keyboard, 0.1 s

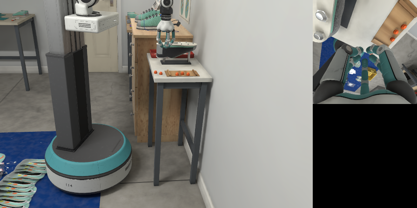R 65 405 1678, 0 100 1, -31 1 -95, 23, tips 0 -20 147, 19 -7 146, 11 16 147, -12 16 147, -19 -6 147. Camera 1379, 1 43 90, 100 -3 0

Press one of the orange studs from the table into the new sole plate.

> a3 f14 s20 q9
